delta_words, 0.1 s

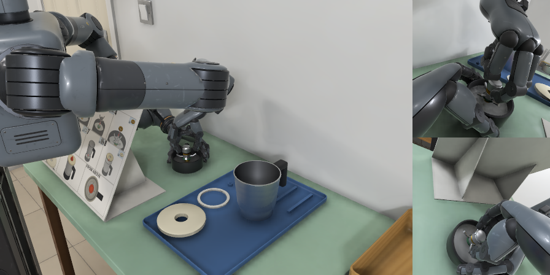R -79 552 1022, 1 100 0, -100 1 2, 35, tips 17 21 123, 26 72 124, 6 73 125, -13 40 66. L -82 597 1035, 2 55 -83, -100 9 4, 94, tips 16 9 123, 29 -104 124, 6 -100 125, -13 -42 57. Base. Camera 618, -2 45 89, 100 4 0

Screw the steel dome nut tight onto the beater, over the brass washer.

R left 1 up 1 away 1 ccw 28 close 1t500500500i499500500m500500500r500500501 L right 0 close 15t501482503i499511503m500506500r500501500 B500500500
